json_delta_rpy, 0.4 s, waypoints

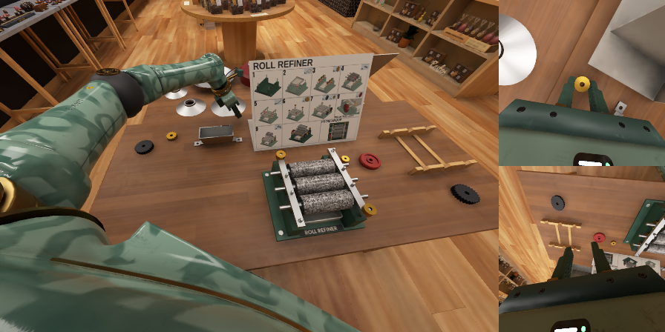R 523 -382 1147, 33 0 -94, -71 66 -25, 35. L 676 316 870, 28 -25 -93, -67 -74 0, 26. Base. Camera 150 29 1320, 53 23 -82, 40 -92 0

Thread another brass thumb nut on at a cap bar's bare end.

{"right": {"position": {"x": 0.0, "y": 0.0, "z": -0.1}}, "left": {"position": {"x": 0.3, "y": -0.2, "z": 3.8}, "rotation": {"roll": -0.1, "pitch": 0.1, "yaw": 0.0}, "grip": 0.00}}
